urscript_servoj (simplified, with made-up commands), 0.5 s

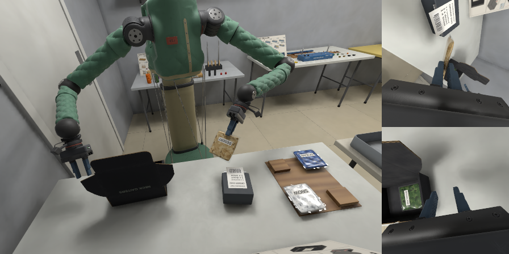R joints -15 61 4 111 53 -60 25, 640 -600 145, 50 4 -86, -9 -99 -11, 36. L joints 42 49 -64 120 51 -46 99, 688 69 206, 41 -61 -68, 37 -57 74, 10. Torso joints 842. Base. Camera 1259 -243 709, -79 19 -58, 28 96 -8
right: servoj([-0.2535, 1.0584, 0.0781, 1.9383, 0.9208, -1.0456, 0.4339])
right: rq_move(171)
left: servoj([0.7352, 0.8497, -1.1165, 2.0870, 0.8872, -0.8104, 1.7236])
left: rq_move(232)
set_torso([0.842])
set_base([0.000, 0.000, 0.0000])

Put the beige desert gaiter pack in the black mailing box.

right: servoj([-0.2551, 1.0577, 0.0785, 1.9398, 0.9190, -1.0448, 0.4347])
left: servoj([0.8589, 0.6533, -1.2379, 1.9559, 1.1423, -0.8291, 1.3731])
left: rq_move(255)
set_torso([0.843])
